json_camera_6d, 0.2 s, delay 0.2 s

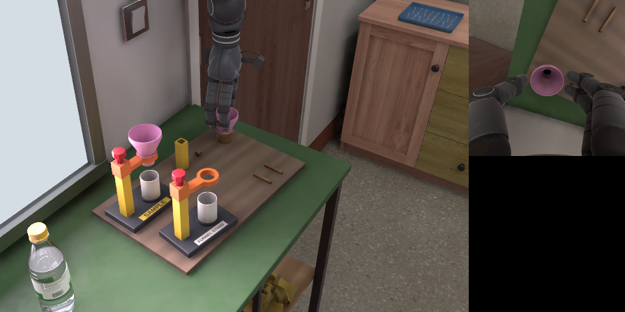R -22 -105 1287, -2 78 62, -25 59 -76, 71, tips 0 -47 177, 15 46 178, -15 46 178. Base. Camera 804, 2 -79 -62
{"arm": {"position": [-0.022, -0.105, 1.287], "rotation": [0.968, 0.174, -0.182, -0.251, 0.595, -0.764], "gripper": 0.071, "thumb": [0.000, -0.047, 0.177], "index": [0.015, 0.046, 0.178], "middle": [-0.015, 0.046, 0.178]}, "base": [0.000, 0.000, 0.000]}

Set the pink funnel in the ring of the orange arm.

{"arm": {"position": [-0.022, -0.105, 1.286], "rotation": [0.968, 0.175, -0.182, -0.251, 0.595, -0.764], "gripper": 0.059, "thumb": [0.000, -0.041, 0.177], "index": [0.015, 0.039, 0.178], "middle": [-0.015, 0.039, 0.178]}, "base": [0.000, 0.000, 0.000]}
